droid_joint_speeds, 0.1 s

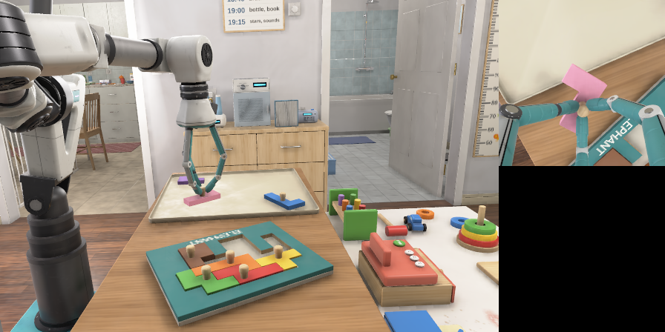R joints 137 65 -114 135 107 -86 121, 473 -252 96, 0 1 -100, 58 -81 -1, 10, tips 0 -10 199, 11 6 200, -10 6 199. Torso joints 198. Base. Camera 545 -1063 366, 5 96 -27, 100 -6 -4

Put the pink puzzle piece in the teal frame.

[0.07, 0.38, -0.10, -0.35, -0.14, -0.22, -0.38, 1.00, 0.000, 0.000, 0.000, 0.000, 0.000, 0.000, 0.002, 0.015, 0.011, -0.004, 0.000, 0.000, 0.00]
